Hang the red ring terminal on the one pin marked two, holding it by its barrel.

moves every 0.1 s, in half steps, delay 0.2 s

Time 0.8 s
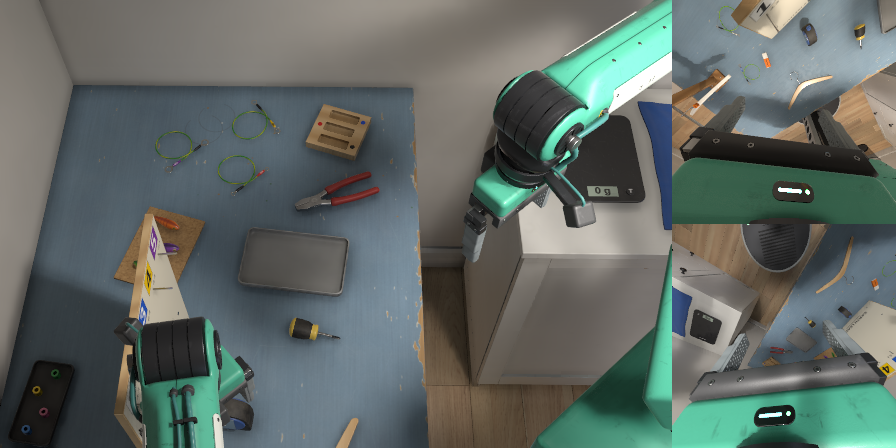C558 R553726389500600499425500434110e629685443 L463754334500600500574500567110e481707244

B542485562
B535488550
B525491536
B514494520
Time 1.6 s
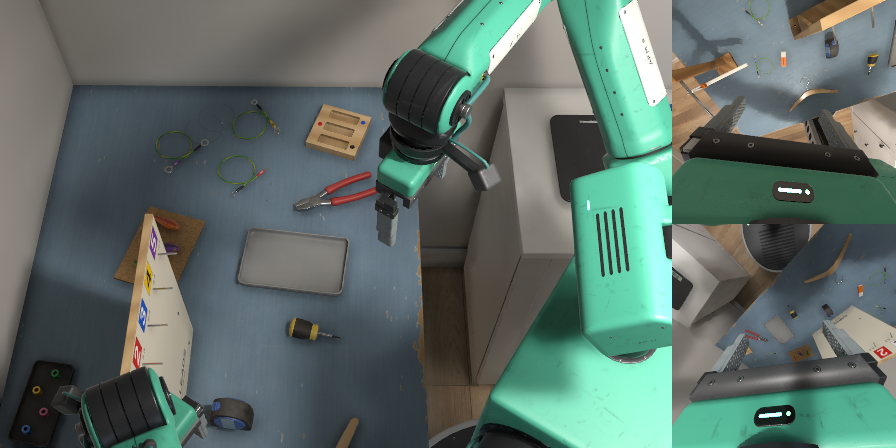C558 R528726396500600499443500418110e584685469 L453753321500600500556500583110e495708237

hold
hold
hold
L507496499
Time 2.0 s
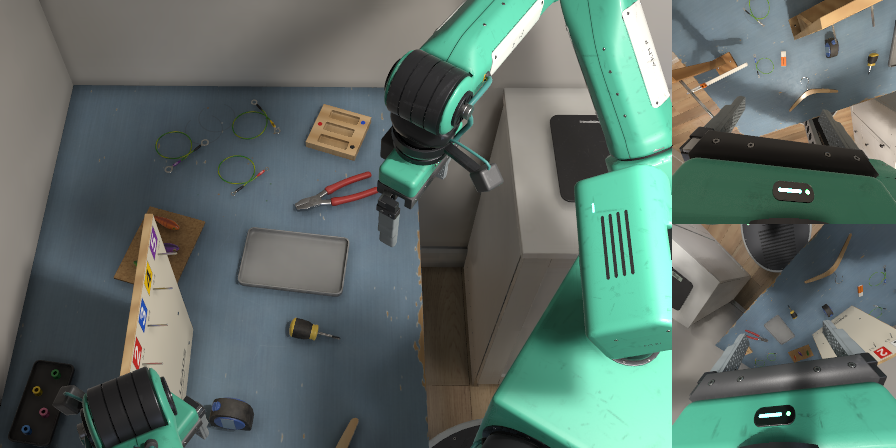C558 R528726396501600499443500418110e584685469 L453754321500600500556500583110e495707238

hold
hold
R496512514500502500480
R488526529500504500460
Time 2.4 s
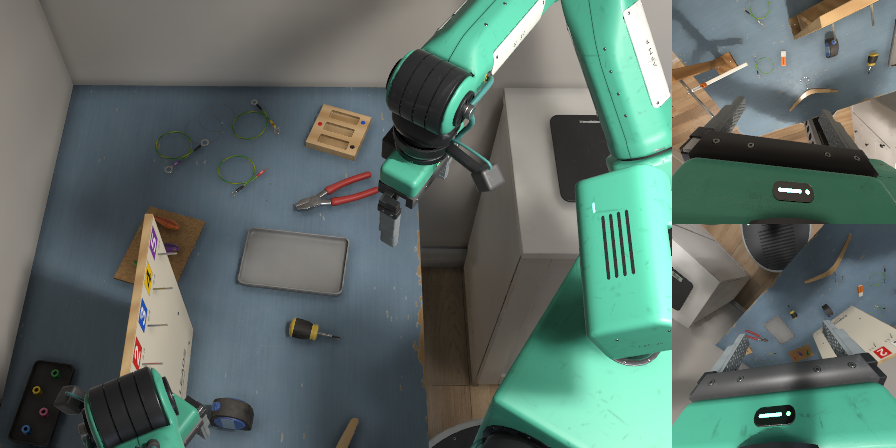C558 R528725396500600499443500418110e584685469 L454753321500600500556500583110e495707238

R478542547499514502500
R470554561499528502461
R468560567497544501500e513524531
R469560563497554501500e517518527
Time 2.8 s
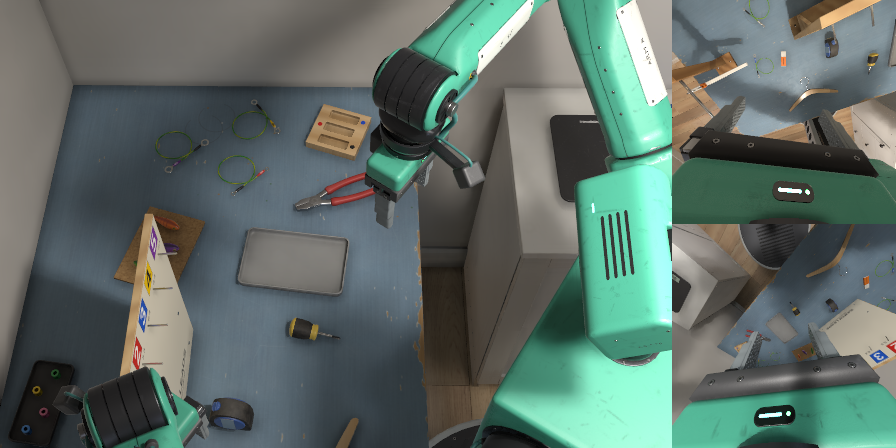C558 R524732403500600499437499423059e584688473 L453754321500600500556500583110e495707238

R472552556498560504500e516514520
R475546548498560504500e513512516
R478538543497560503500e511506511
R481536540495560502500e509504508
